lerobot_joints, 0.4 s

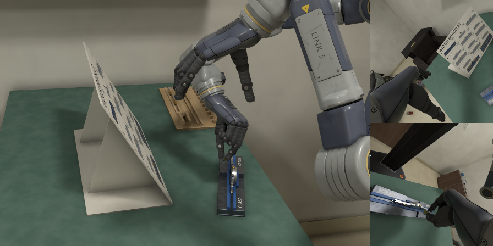R joints 7 74 -92 63 120 -76 -120, 425 90 92, 11 35 -93, -95 33 1, 0, tips 15 39 125, 16 55 126, 6 44 66, -10 42 59, -22 41 54. L joints 60 71 -35 112 62 -115 23, 437 321 341, 0 0 -100, -100 0 0, 96, tips 15 12 123, 21 -106 124, 4 -106 125, -13 -107 122, -28 -104 102. Torso joints 589. Base. Camera 370 1132 676, 13 -89 -44, -99 -16 3
{"right_j1.pos": 7.4, "right_j2.pos": 74.5, "right_j3.pos": -91.6, "right_j4.pos": 63.1, "right_j5.pos": 119.6, "right_j6.pos": -75.9, "right_j7.pos": -120.2, "right_grip.pos": 0, "right_thumb_x.pos": 15.0, "right_thumb_y.pos": 39.4, "right_thumb_z.pos": 124.6, "right_index_x.pos": 16.1, "right_index_y.pos": 55.1, "right_index_z.pos": 125.6, "right_middle_x.pos": 6.3, "right_middle_y.pos": 43.8, "right_middle_z.pos": 66.1, "right_ring_x.pos": -9.9, "right_ring_y.pos": 41.8, "right_ring_z.pos": 59.4, "right_little_x.pos": -21.7, "right_little_y.pos": 41.0, "right_little_z.pos": 53.7, "left_j1.pos": 59.9, "left_j2.pos": 71.2, "left_j3.pos": -35.0, "left_j4.pos": 111.5, "left_j5.pos": 62.5, "left_j6.pos": -114.8, "left_j7.pos": 23.0, "left_grip.pos": 100, "left_thumb_x.pos": 15.0, "left_thumb_y.pos": 12.0, "left_thumb_z.pos": 123.1, "left_index_x.pos": 21.1, "left_index_y.pos": -105.7, "left_index_z.pos": 124.2, "left_middle_x.pos": 4.0, "left_middle_y.pos": -106.2, "left_middle_z.pos": 125.3, "left_ring_x.pos": -12.5, "left_ring_y.pos": -106.9, "left_ring_z.pos": 121.5, "left_little_x.pos": -28.1, "left_little_y.pos": -104.4, "left_little_z.pos": 102.2, "t1.pos": 589.0, "forward.pos": 0.0, "left.pos": 0.0, "turn_left.pos": 0.0}

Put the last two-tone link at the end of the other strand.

{"right_j1.pos": -15.1, "right_j2.pos": 75.1, "right_j3.pos": -89.8, "right_j4.pos": 39.7, "right_j5.pos": 121.5, "right_j6.pos": -88.7, "right_j7.pos": -139.1, "right_grip.pos": 0, "right_thumb_x.pos": 15.5, "right_thumb_y.pos": 45.3, "right_thumb_z.pos": 123.0, "right_index_x.pos": 17.0, "right_index_y.pos": 49.3, "right_index_z.pos": 123.9, "right_middle_x.pos": 6.2, "right_middle_y.pos": 43.7, "right_middle_z.pos": 66.6, "right_ring_x.pos": -10.0, "right_ring_y.pos": 41.2, "right_ring_z.pos": 60.0, "right_little_x.pos": -21.0, "right_little_y.pos": 40.2, "right_little_z.pos": 54.2, "left_j1.pos": 59.7, "left_j2.pos": 71.3, "left_j3.pos": -35.0, "left_j4.pos": 111.5, "left_j5.pos": 62.5, "left_j6.pos": -114.9, "left_j7.pos": 23.2, "left_grip.pos": 100, "left_thumb_x.pos": 15.0, "left_thumb_y.pos": 12.0, "left_thumb_z.pos": 123.1, "left_index_x.pos": 21.1, "left_index_y.pos": -105.7, "left_index_z.pos": 124.2, "left_middle_x.pos": 4.0, "left_middle_y.pos": -106.2, "left_middle_z.pos": 125.3, "left_ring_x.pos": -12.6, "left_ring_y.pos": -106.9, "left_ring_z.pos": 121.5, "left_little_x.pos": -28.2, "left_little_y.pos": -104.4, "left_little_z.pos": 102.2, "t1.pos": 588.8, "forward.pos": 0.1, "left.pos": 0.0, "turn_left.pos": 0.0}
